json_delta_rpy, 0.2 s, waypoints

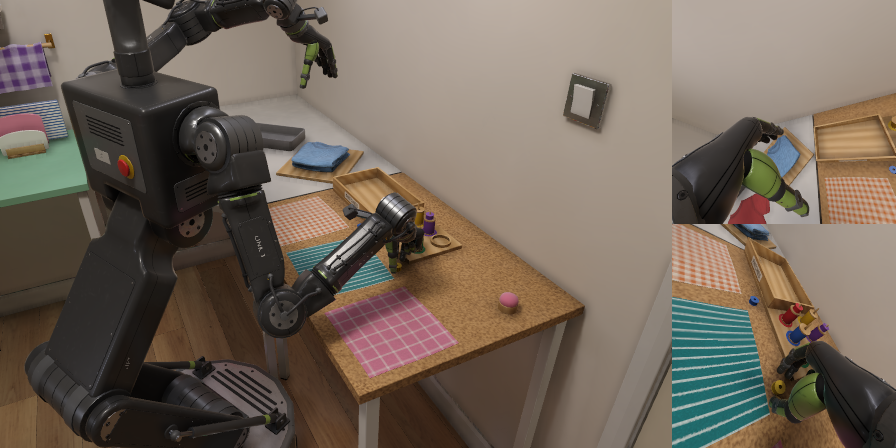R 343 -401 22, 1 1 -100, 95 32 1, 34, tips 15 22 124, 24 71 125, 6 72 125, -10 40 66, -21 39 59. L 480 -63 366, 0 0 -100, -100 0 0, 96, tips 15 12 123, 21 -106 124, 4 -106 125, -13 -107 122, -28 -104 102. Base. Camera -513 -910 731, 66 53 -52, 62 -78 -1

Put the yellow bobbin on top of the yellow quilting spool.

{"right": {"position": {"x": -0.1, "y": -0.4, "z": -2.7}, "thumb": {"thumb_x": 0.0, "thumb_y": 0.1, "thumb_z": 0.0}, "index": {"index_x": 0.2, "index_y": 0.0, "index_z": -0.1}, "middle": {"middle_x": 0.0, "middle_y": 0.7, "middle_z": -0.4}, "ring": {"ring_x": 0.0, "ring_y": -0.1, "ring_z": 0.0}, "little": {"little_x": 0.2, "little_y": 0.0, "little_z": 0.0}}, "left": {"position": {"x": -0.1, "y": 0.2, "z": 0.1}, "rotation": {"roll": -0.1, "pitch": 0.0, "yaw": 0.0}}, "base": {"forward": 0.0, "left": -0.1, "turn_left": 0.0}}
